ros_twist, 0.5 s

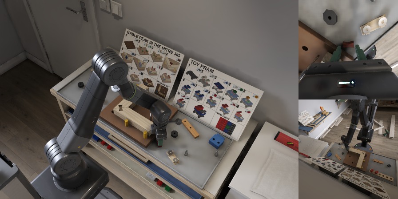R 462 -208 58, 0 0 -100, -72 -69 0, 46. Base. Camera -173 -611 1226, 53 39 -75, 59 -80 0

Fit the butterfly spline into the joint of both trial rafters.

twist: {linear: {x: -0.001, y: 0.001, z: -0.051}, angular: {x: -0.01, y: -0.01, z: -0.02}}
gripper: {position: 0.046}
cmd_vel: {linear: {x: 0.000, y: 0.000}, angular: {z: 0.000}}
